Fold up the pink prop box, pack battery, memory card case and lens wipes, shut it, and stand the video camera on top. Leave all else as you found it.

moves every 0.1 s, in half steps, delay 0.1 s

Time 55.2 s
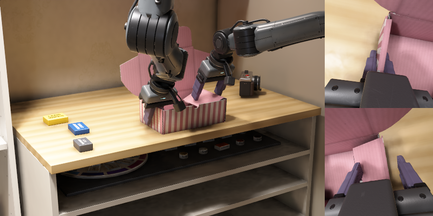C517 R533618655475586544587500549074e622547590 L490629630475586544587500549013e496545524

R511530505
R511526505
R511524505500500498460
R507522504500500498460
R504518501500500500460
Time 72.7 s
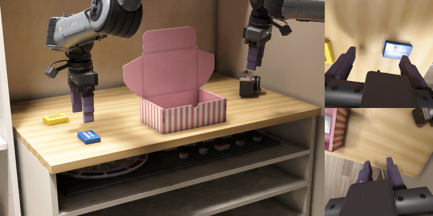C517 R571596661492599515551491585033e629545580 L444619612500600500545500411093e477539540

L518534467498498500500
L505528485
hold
hold
L502500500
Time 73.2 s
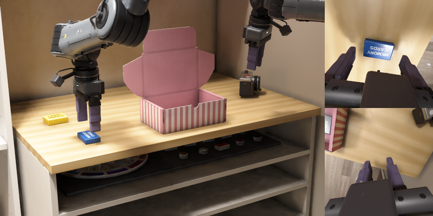C517 R571596661492598515551491585033e629545580 L449623603500600500546500411093e480541531

L502502500
L500514500500494500500
L498526500500490500500
L498532500
L498532500
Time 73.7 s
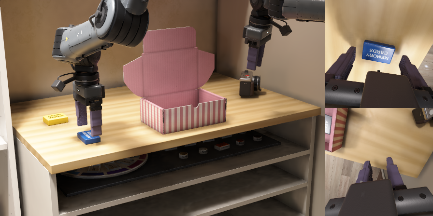C517 R571596661492599515551491585033e630545580 L449627603500600500550500413093e480541531

L498526500
L500520502
hold
L500502500
hold
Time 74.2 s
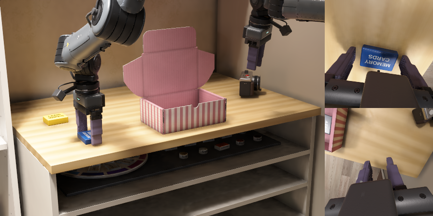C517 R571596661492598515551491585033e630545580 L449633603500600500550500413093e478540532

L500502498500500500470
hold
hold
hold
hold
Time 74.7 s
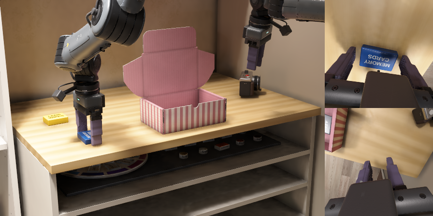C517 R571596661492598515551491585033e630545580 L449633603500600500550500413087e478540532

hold
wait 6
L500498500
hold
hold
hold
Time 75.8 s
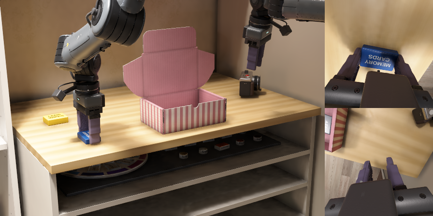C517 R571596661492598515551491585033e629545580 L449633603500600500550500413070e478540532

L503464503e517508496
L511428505502500500500
L535418510509500504500
L562420518516500510500
L589434524520500513500
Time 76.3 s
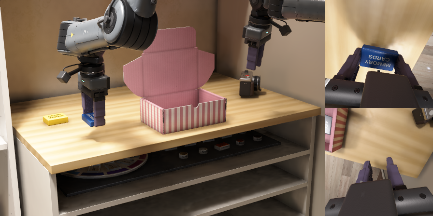C517 R571596661492598515551491585033e629545580 L454618604497600505550506414070e485543529

L604450531520500511500
L608464540515500507500
L606474548507502504500
L604484556500502498500
L603494562493500494500
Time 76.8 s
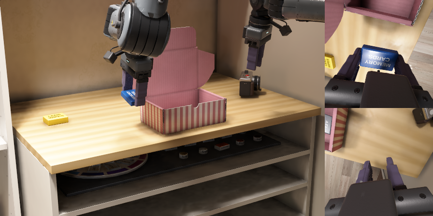C517 R571596661492599515551491585033e629545580 L482607615490598517548520415070e492544519

L600500565484500490500
L600500567480502489500
L599500569482502490500
L592506565486500491500
L568520554
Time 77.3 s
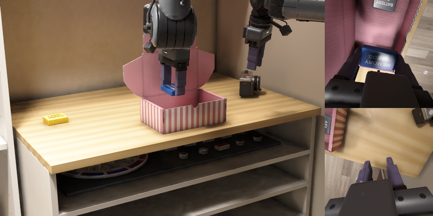C517 R571596661492598515551491585033e630545580 L510607633499600502549503413070e507546543

L540532540498500500500
L514524519
hold
hold
hold
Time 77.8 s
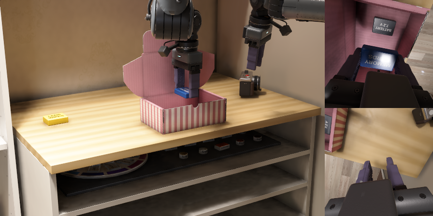C517 R571596661492598515551491585033e630545580 L518612640500600500549500413070e507543555

L498532498
L497564495
L495572495
L498568498
L500552500
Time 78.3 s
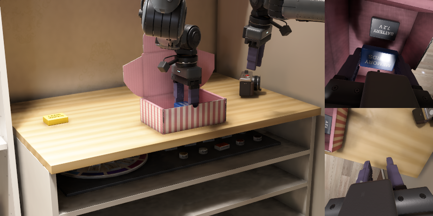C517 R571596661492598515551491585033e630545580 L517625639500600500549500413070e502542557

L498534500
L498518500
L500508500500500500510
hold
hold
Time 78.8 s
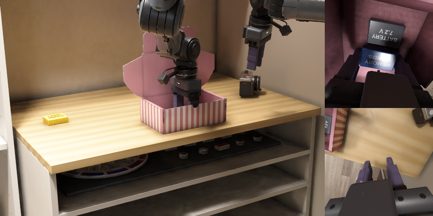C517 R571596661492598515551491585033e630545580 L517632639500600500549500413070e501541560

L500500500
hold
hold
hold
L502470500
L502438500
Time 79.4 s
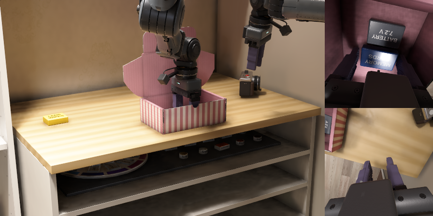C517 R571596661492598515551491585033e629545580 L517631639500600500549500413080e501541560

L500418500
L500410498
L500420498
L500440498
L500466498
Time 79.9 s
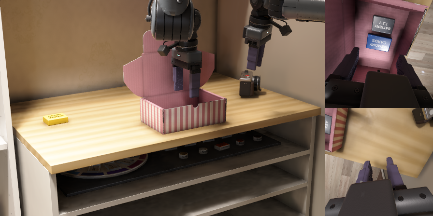C517 R571596661492599515551491585033e629545580 L517609639500600500549500413080e507543554

hold
hold
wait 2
R502500498 L505500497 B502501499
R507500495 L510500494 B504503499
R511500494 L512500490 B507505498
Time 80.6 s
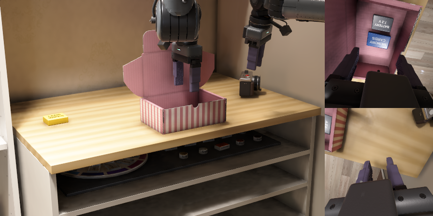C517 R571596661492599515551491585033e629545580 L518607639500600500549500413080e509544554

R514500491500498500500 L515500489500498500500 B509507497
R517500489 L517500489 B510508496
R516500491500498500500 L517500487 B510507496
R516500491 L515500487500498500500 B509506497
R514500493 L514500491 B507505498
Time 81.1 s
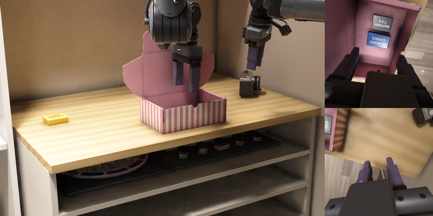C517 R570596661492598515551491585033e625544577 L518607639500600500549500413080e505545554

R507500495 B504503499
L502500498
hold
hold
R500500500
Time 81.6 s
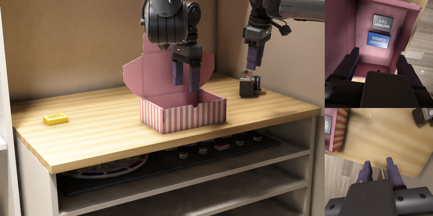C517 R571596661492598515551491585033e624544576 L518607639500600500549500413080e503545554

hold
hold
L471500480500494500500
L439500457502486500513
L418502441504470499500
L409500435507454497500
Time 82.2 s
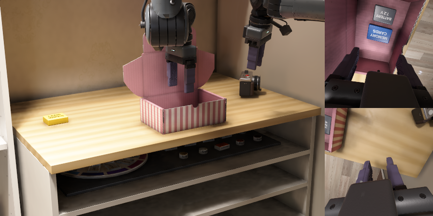C517 R571596661492598515551491585033e624544576 L511606634500600501553501415080e503546548

L407500434509448498500
L405502434508446500500
L400502439506446499500
L396500450507446497500
L393500476509446498500
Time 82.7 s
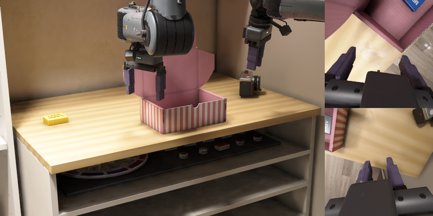C517 R571596660492599515551491585033e623544576 L485607616500600508587504450093e505547528

L389500502508446500500
L389500526506446499500
L391504543506446499500
L397510555508448500500
L398514559508446500500
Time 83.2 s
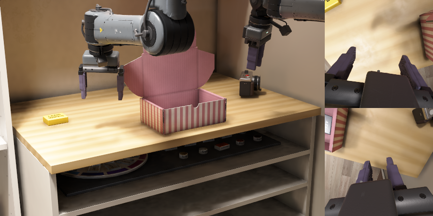C517 R571596661492598515551491585033e624544576 L454607618496599514600504501093e502547535

L401516564506446499500
L405518566506448499500
L409526565506460499500
L415538558506472501500
L441550541504484501500
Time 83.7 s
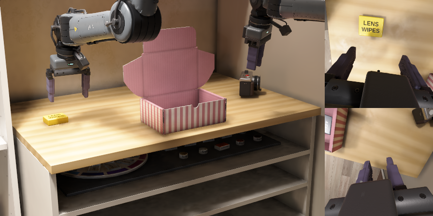C517 R571596661492598515551491585033e624544576 L428613635491598517588500547093e484543553

L469554522
L492536509
L500512502
hold
hold
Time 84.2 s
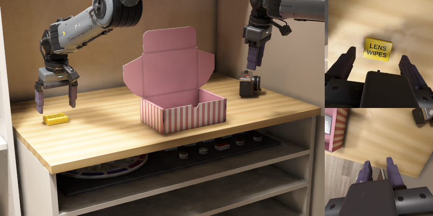C517 R571596661492598515551491585033e624544576 L419622641489598518584499554093e475537563

L498514500500502502500
L496528501500504502500
L497532504500504500500
L497530505
L497526505
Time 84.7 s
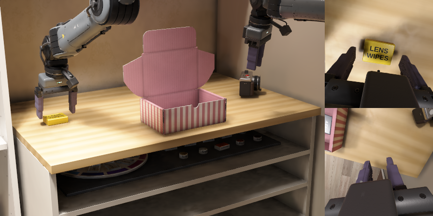C517 R571596661492599515551491585033e624544576 L418627642489598518586500552093e473535566

L497520504
L500510502
hold
hold
L500500500500500500469
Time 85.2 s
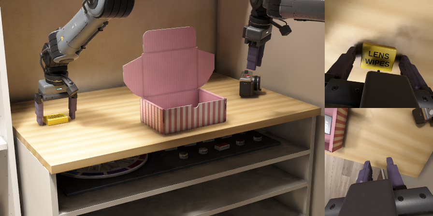C517 R571596661492599515551491585033e624544576 L418632642489598518586500552093e470532570

hold
hold
hold
hold
hold
hold
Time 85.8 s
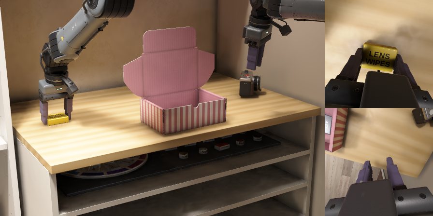C517 R571596661492599515551491585033e624544576 L418632642489598518586500552064e471532570

hold
L500500500500500500496
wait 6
L502466500
L509432496498498500500
L531424476493486496500
L555428460489470494500
L576444446483456494500
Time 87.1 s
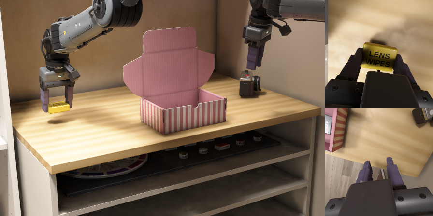C517 R571596661492599515551491585033e624544576 L421620640489598516583500555064e477538562

L590462439479446494500
L593472435480442496500
L595474436482440500500
L598478438485440503500
L601482445489442506500
